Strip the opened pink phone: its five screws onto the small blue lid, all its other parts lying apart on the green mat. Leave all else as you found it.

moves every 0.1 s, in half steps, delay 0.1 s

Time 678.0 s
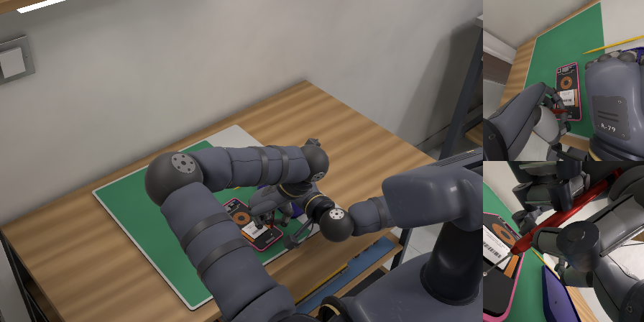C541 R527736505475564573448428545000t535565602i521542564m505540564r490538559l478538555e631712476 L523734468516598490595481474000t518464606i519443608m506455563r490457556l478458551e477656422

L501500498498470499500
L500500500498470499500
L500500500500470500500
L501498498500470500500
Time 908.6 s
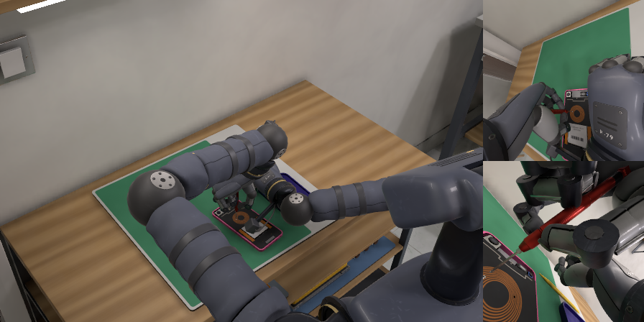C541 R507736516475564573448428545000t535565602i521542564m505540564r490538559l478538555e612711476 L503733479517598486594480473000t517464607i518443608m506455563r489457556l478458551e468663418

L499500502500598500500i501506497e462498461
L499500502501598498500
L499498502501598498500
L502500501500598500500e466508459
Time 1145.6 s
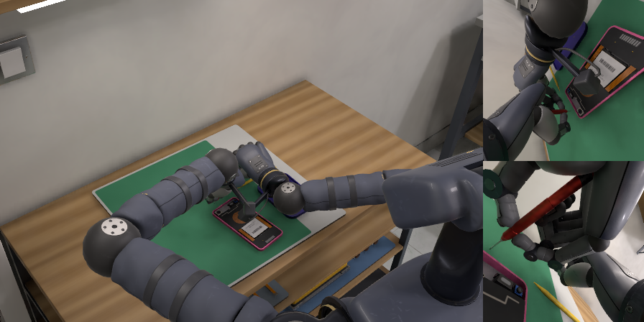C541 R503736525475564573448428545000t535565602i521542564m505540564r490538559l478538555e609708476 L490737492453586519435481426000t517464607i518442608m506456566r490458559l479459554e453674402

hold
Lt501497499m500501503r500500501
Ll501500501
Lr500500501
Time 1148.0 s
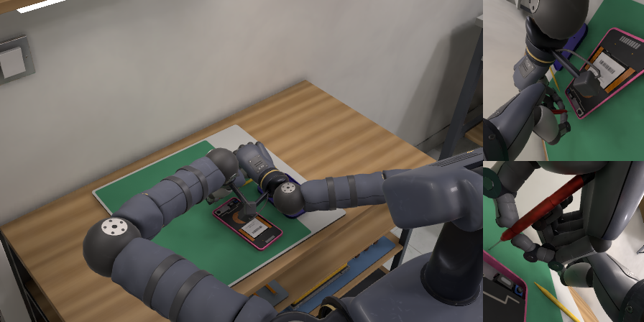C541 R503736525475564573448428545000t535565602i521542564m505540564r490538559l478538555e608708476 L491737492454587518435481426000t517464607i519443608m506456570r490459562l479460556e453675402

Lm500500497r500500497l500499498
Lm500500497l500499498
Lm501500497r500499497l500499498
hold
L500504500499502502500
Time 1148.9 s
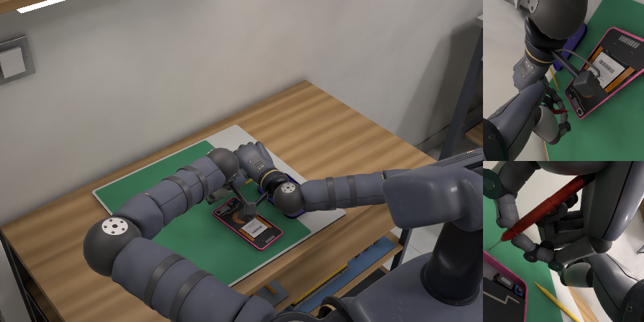C541 R503736525475564573448428545000t535565602i521542564m505540564r490538559l478538555e608708476 L491737492453586519435481426000t518464607i518443608m506455565r490458556l478458551e453674402

L499492502497500497500
L497484503494502495500
L497476503491504492500
L500474500488506490500
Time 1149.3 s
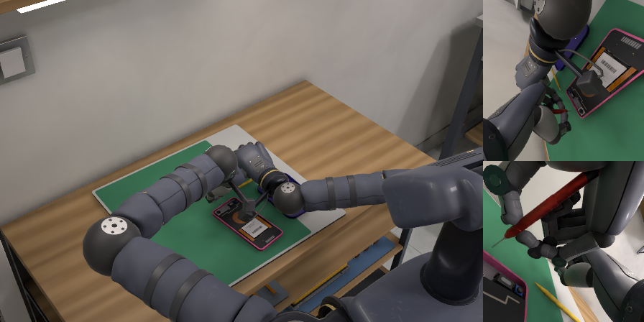C541 R503736525475564573448428545000t535565602i521542564m505540564r490538559l478538555e608708476 L491735493455588517434481427000t518464607i518443608m506455564r490458556l478458551e453674402

L504480498485516490500e503490503
L508490496485526493500e505498507
L511496496485530493500e507506511
L512498495485530493500e507510511
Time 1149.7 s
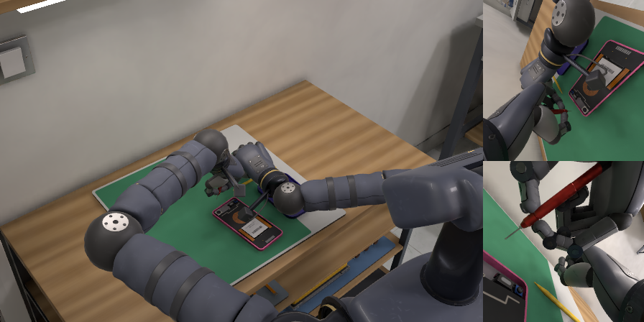C541 R503736525475564573448428545000t535565602i521542564m505540564r490538559l478538555e608709476 L492731492462592513425478437000t518464607i518443608m506455564r490458556l478458551e454672403

L514498493485532493500e512506517
L514500493485532493500
L514498493485532493500
L514498493485532493500
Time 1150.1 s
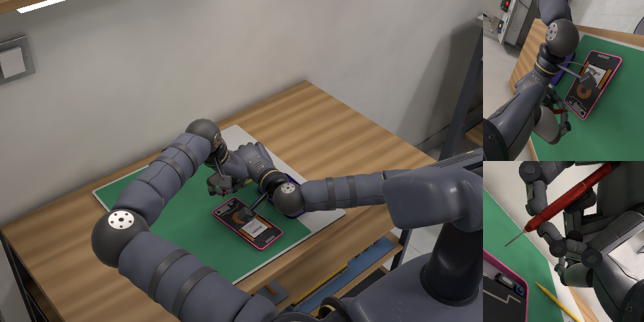C541 R503736525475564573448428545000t535565602i521542564m505540564r490538559l478538555e608709476 L495731491470595510412477459000t518464607i518443608m506455564r490458556l478458551e456674406

L512498495485532493500
L514500496487530494500
L509502495490532497500
L505506497493530499500
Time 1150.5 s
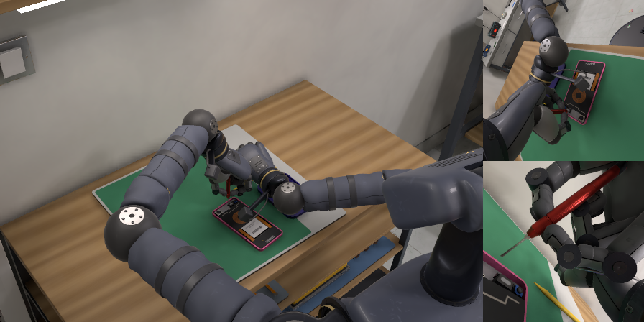C541 R503736525475564573448428545000t535565602i521542564m505540564r490538559l478538555e609709476 L498731489477597506404479484000t518464607i518443608m506455564r490458556l478458551e460677412

L503508500497514500500
L500506500500496500500
L498504499500488500500
L498502499500486500500
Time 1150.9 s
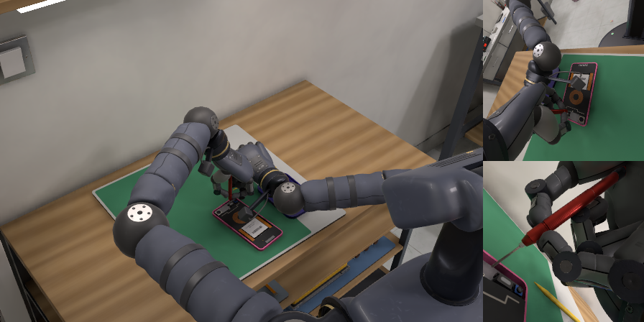C541 R503736525475564573448428545000t535565602i521542564m505540564r490538559l478538555e609709476 L499732489479598506402479496000t518464607i518443608m506455564r490458556l478458551e462678414

L500502500500484500500
L500502500500484500500e494492492
L500500500500486500500
L500500500500490500500
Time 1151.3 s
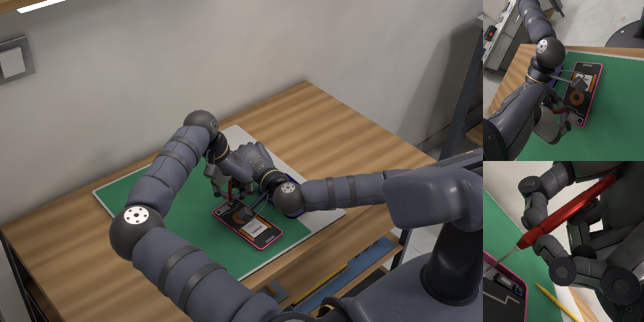C541 R503736525475564573448428545000t535565602i521542564m505540564r490538559l478538555e609709476 L498733489478598503403479485000t518464607i518443608m506455564r490458556l478458551e461678413

L500502500500494500500
L500500500
hold
hold
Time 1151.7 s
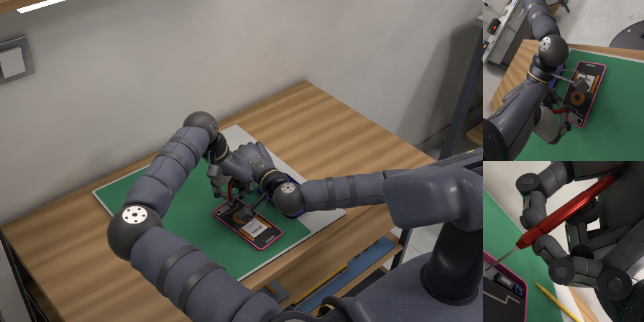C541 R503736525475564573448428545000t535565602i521542564m505540564r490538559l478538555e609709476 L498733489478598502404479480000t518464607i518443608m506455564r490458556l478458551e460677412

hold
L500502500504500501500
L500504500506498502500
L500504500503496503500
L500502500502496501500
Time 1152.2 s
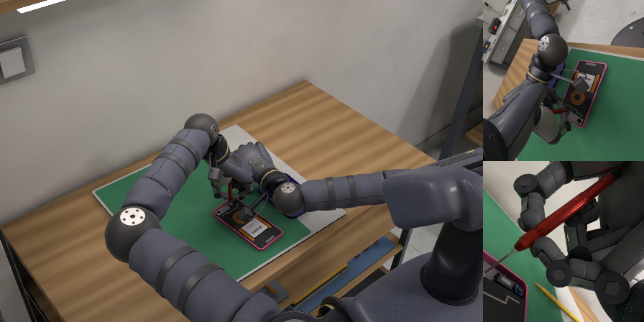C541 R503736525475564573448428545000t535565602i521542564m505540564r490538559l478538555e608709476 L498734489477597504405479478000t518464607i518443608m506455564r490458556l478458551e459678411

L500502500500496500500
L500502500500494500500
L500502500500494500500
L500502500500496500500
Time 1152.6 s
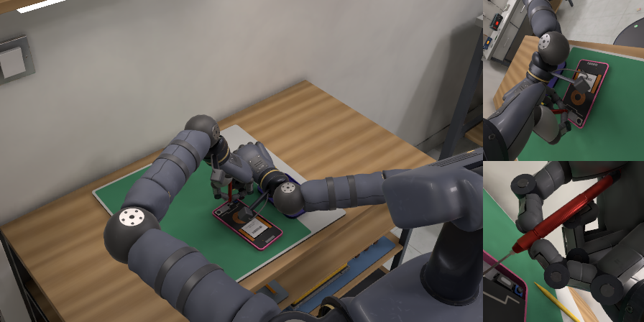C541 R503736525475564573448428545000t535565602i521542564m505540564r490538559l478538555e608709476 L498734489477597504406478475000t518464607i518443608m506455564r490458556l478458551e459677411

L500502500500496500500
L500502500500496500500
hold
hold
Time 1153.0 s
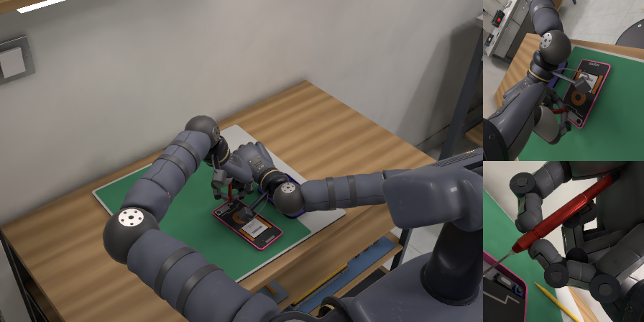C541 R503736525475564573448428545000t535565602i521542564m505540564r490538559l478538555e608709476 L498734489477597503406478472000t518464607i518443608m506455564r490458556l478458551e459677410

hold
L501502498500498500500
L501502498500496500500
hold
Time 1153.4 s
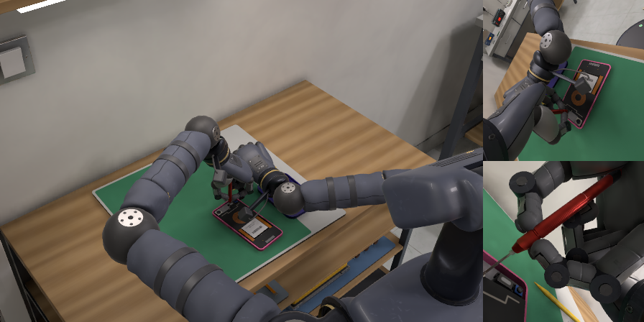C541 R503736525475564573448428545000t535565602i521542564m505540564r490538559l478538555e608709476 L498734489477597503407478471000t518464607i518443608m506455564r490458556l478458551e459677410

L500502500500498500500
L500502500500498500500t500492495m500500499r500499499
hold
hold
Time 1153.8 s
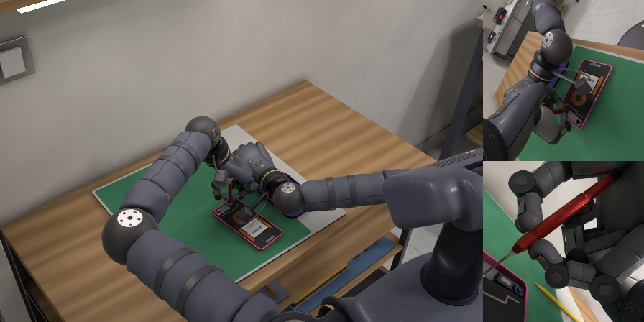C541 R503736525475564573448428545000t535565602i521542564m505540564r490538559l478538555e608709476 L498734489477597503407478469000t518464607i518443608m506455564r490458556l478458551e458677410

L500504500500496500500
L500504500500490500500
L500504500500484500500
L500506500500480500500
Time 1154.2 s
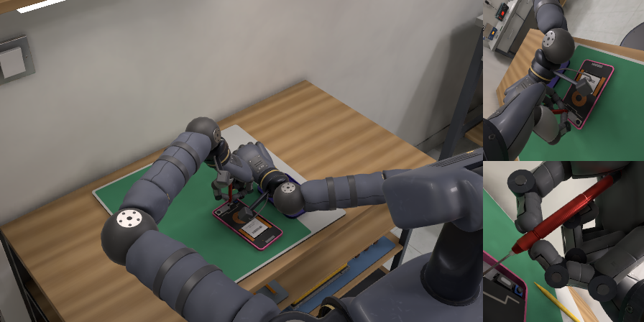C541 R503736525475564573448428545000t535565602i521542564m505540564r490538559l478538555e608709476 L498734489476597502409478465000t518464607i518443608m506455564r490457556l478458551e458677410

L497506500500476500500
L497504500500472500500e495486493
L497504500500470500500
L497506500500468500500
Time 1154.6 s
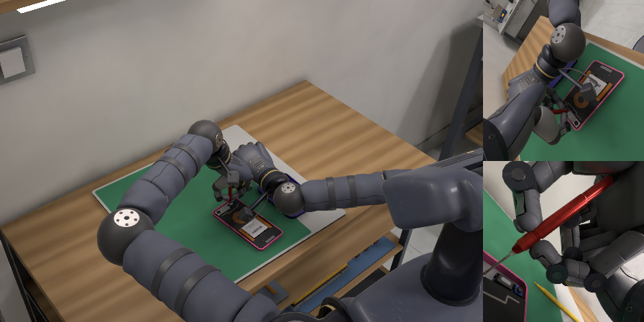C541 R503736525475564573448428545000t535565602i521542564m505540564r490538559l478538555e608709476 L498734489477597497417479448000t518464607i518443608m506455563r490457556l478458551e457675408

L498506499500468500500
L498504499500470500500
L497506500500470500500
L498506499500470500500
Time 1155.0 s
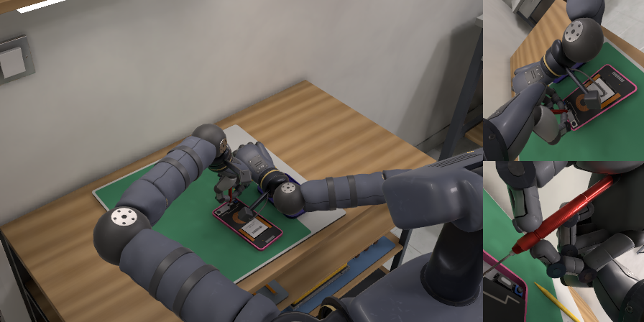C541 R503736525475564573448428545000t535565602i521542564m505540564r490538559l478538555e609709476 L498734489478597492431479430000t518464607i519443608m506455563r490457556l478458551e456673407

L498504499500470500500
L498504499499468502500e501484498
L498506499499468502500
L498506499500470500500
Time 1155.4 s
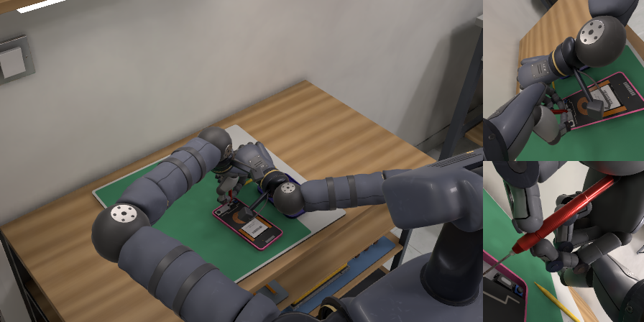C541 R503736525475564573448428545000t535565602i521542564m505540564r490538559l478538555e608709476 L498734488480597487449479416000t518464607i518443608m506455563r490457556l478458551e456671406

L498504499498470499500
L498506499498470499500
L498506499499470502500e506486505
L498504499499470502500
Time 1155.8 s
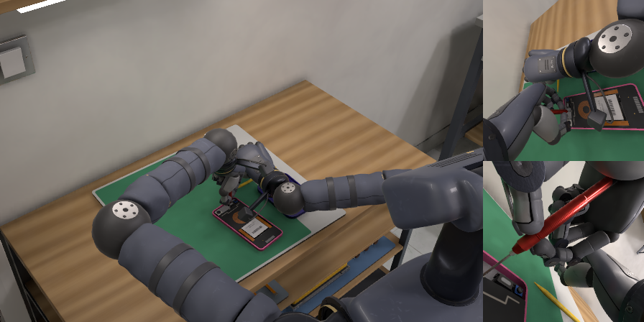C541 R503736525475564573448428545000t535565602i521542564m505540564r490538559l478538555e608709476 L498734488485597483469479407000t518464607i519443607m506455563r490457556l478458551e456669406

L500504500500476500500
L500506500500484500500
L498504499500492500500
hold
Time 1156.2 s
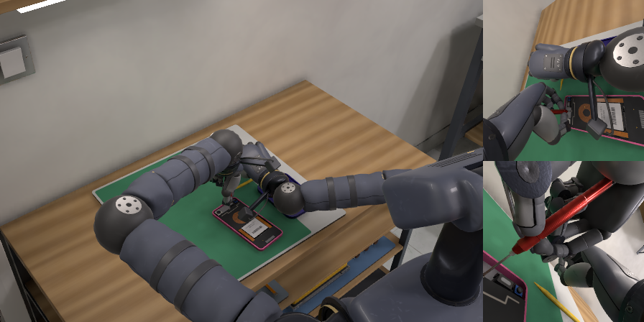C541 R503736524475564573448428545000t535565602i521542564m505540564r490538559l478538555e608709476 L498734488487597481484479404000t518464607i519443608m506455563r490457556l478458551e457667407

hold
hold
L500506500499494502500
L500506500499490502500
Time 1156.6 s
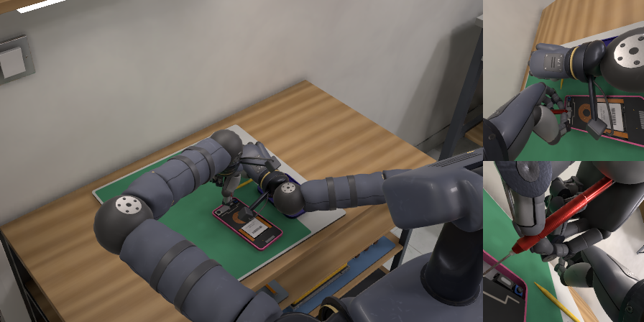C541 R503736524475564573448428545000t535565602i521542564m505540564r490538559l478538555e608709476 L498734488487597481485479403000t518464607i519443608m506455563r490457556l478458551e457667407

L500504500500486500500
L498504499500480500500
L500504497500474500500
L501504498499472502500
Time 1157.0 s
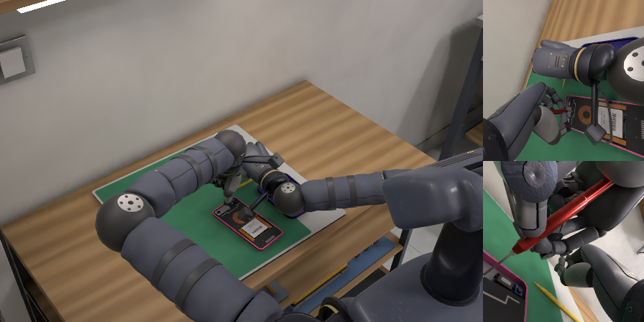C541 R503736524475564573448428545000t535565602i521542564m505540564r490538559l478538555e608709476 L498734488490597479497479402000t518464607i518443608m506455563r490457556l478458551e458666408

L500506500499470502500e513490513
L498506499500470500500
L500504497500470500500
L500504497498470499500
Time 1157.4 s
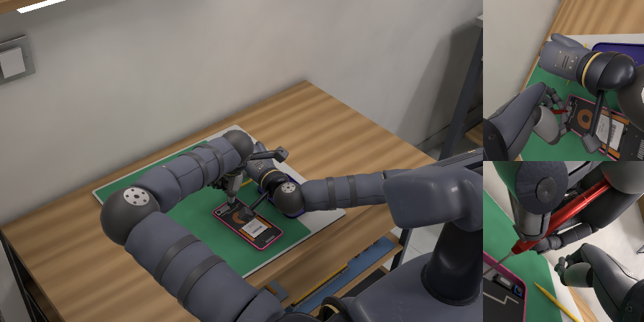C541 R503736524475564573448428545000t535565602i521542564m505540564r490538559l478538555e608708476 L498734487495597478519479404000t518464606i518443608m506455563r490457556l478458551e460664409

L500506500497468500500
L500506500499468502500
L501504498500470500500
L500504497500470500500e512492510
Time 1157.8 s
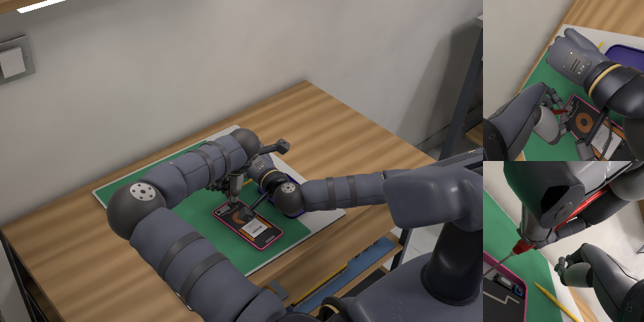C541 R503736524475564573448428545000t535565602i521542564m505540564r490538559l478538555e608708476 L498734487500597477540479411000t518464606i518443608m506455563r490457556l478458551e462664412

L501506498499470502500
L501504498499470502500
L501504498498470499500
L501506498498470499500
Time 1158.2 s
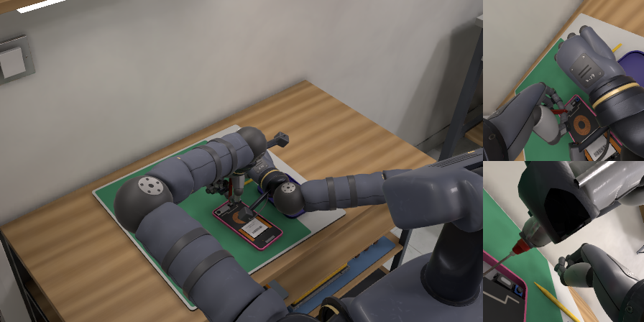C541 R503736525475564573448428545000t535565602i521542564m505540564r490538559l478538555e608709476 L498734487505597477559479422000t518464606i518443608m506455563r490457556l478458551e464662414

L501506498500470500500
L501504498500468500500
L501504498498468499500
L501506498497470500500e517496514
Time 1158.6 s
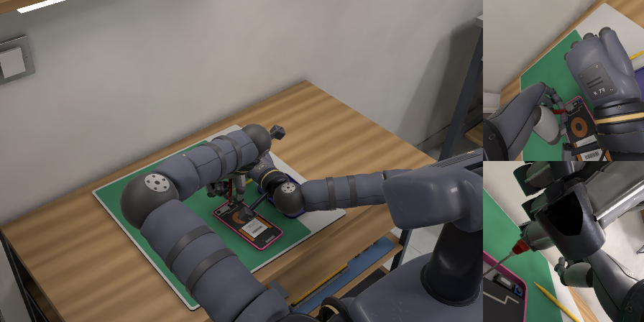C541 R503736525475564573448428545000t535565602i521542564m505540564r490538559l478538555e609709476 L499734487511597479575479438000t518464606i518443608m506455563r490457556l478458551e467663416

L501506498499470502500
L501504498500470500500
L501504498500470500500
L501506498498470499500
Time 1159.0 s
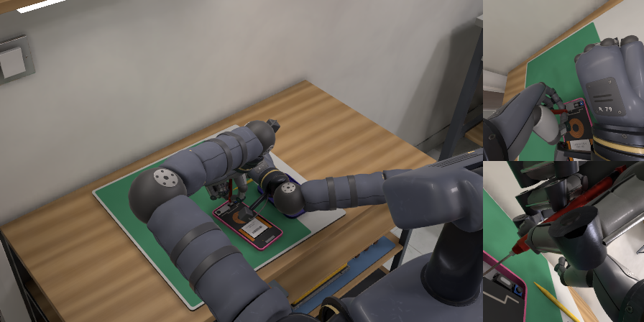C541 R503736525475564573448428545000t535565602i521542564m505540564r490538559l478538555e608709476 L499734487515597482587479456000t518464606i518443608m506455563r490457556l478458551e470662419

L501506498498468499500
L501504498499468502500
L501504498499470502500
L501506498498470499500
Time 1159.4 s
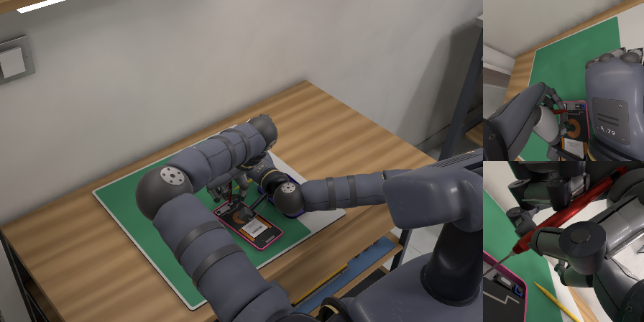C541 R503736525475564573448428545000t535565602i521542564m505540564r490538559l478538555e608709476 L499734487518597486595479478000t518464606i518443608m506455563r490457556l478458551e472663421

L501506498498470499500
L501504498500470500500e514502511
L503504500500470500500
L503506500498470499500
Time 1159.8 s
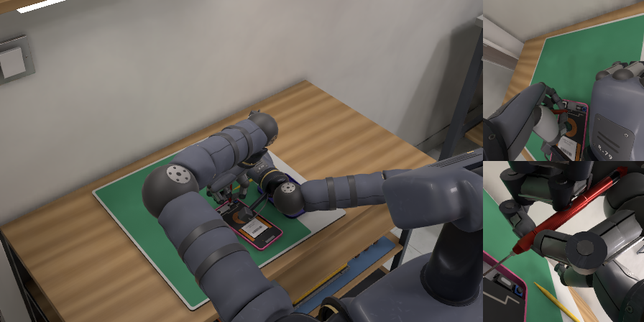C541 R503736525475564573448428545000t535565602i521542564m505540564r490538559l478538555e608709476 L499734487521597491598479499000t518464606i518443608m506455563r490457556l478458551e474664423

L501506498498470499500
L501506498500470500500
L501504498500476500500
L501504498498484499500
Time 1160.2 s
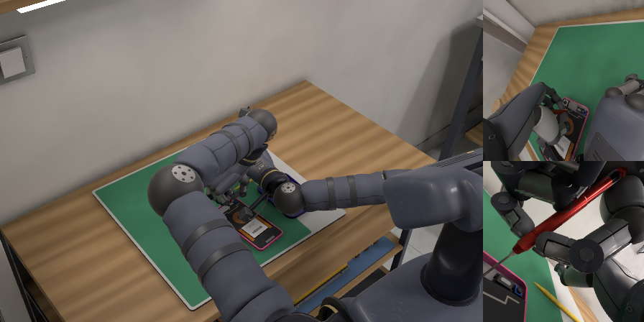C541 R503736525475564573448428545000t535565602i521542564m505540564r490538559l478538555e608709476 L500734487523597496595478521000t518464606i518443608m506455563r490457556l478458551e476665425

L500506500498492499500
hold
hold
hold
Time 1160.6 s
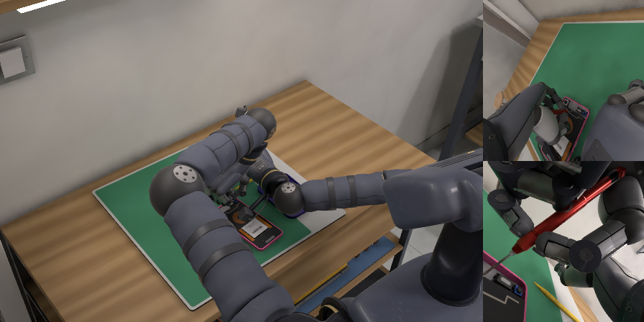C541 R503736524475564573448428545000t535565602i521542564m505540564r490538559l478538555e608709476 L500734487523597497594478526000t518464606i519443608m506455563r490457556l478458551e477666425

L503500500
L503498500
L500496500500514500500
L498494499500532500500e494486495
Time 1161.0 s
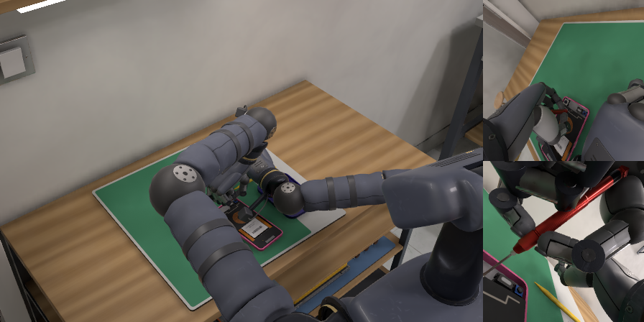C541 R503736525475564573448428545000t535565602i521542564m505540564r490538559l478538555e608709476 L500734487523597496594478524000t518464606i518443608m506455563r490457556l478458551e477666425

L497494500500552500500
L497494500500570500500
L497496500500584500500
L499498502500594500500e466488469
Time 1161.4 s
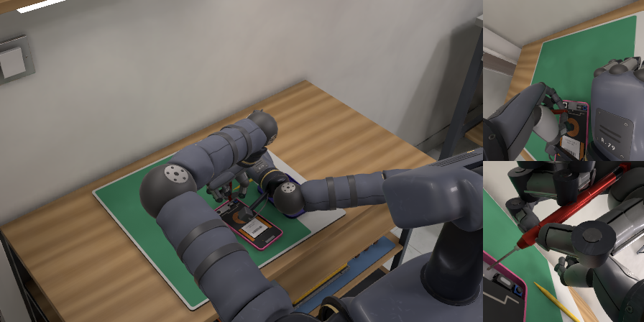C541 R503736525475564573448428545000t535565602i521542564m505540564r490538559l478538555e608708476 L499733487519597486596478482000t518464606i518443608m506455563r490457556l478458551e474663422

L500500503500598500500
L500500503500598500500
L499500502500598500500e461502462
L499500502501598498500
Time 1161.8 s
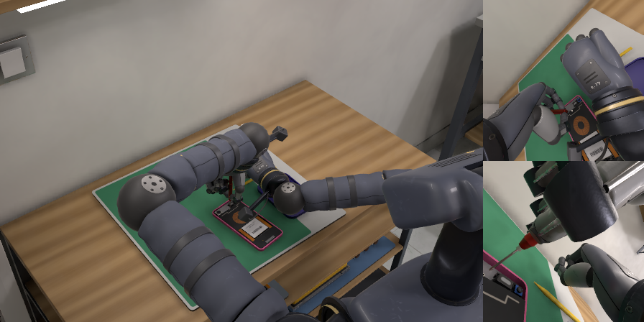C541 R503736525475564573448428545000t535565602i521542564m505540564r490538559l478538555e609709476 L499733487505597476559478422000t518464606i518443608m506455563r490457556l478458551e466663415

L502498501501598498500
L502500501500598500500e472518471
L500500503500598500500
L502500501500598500500
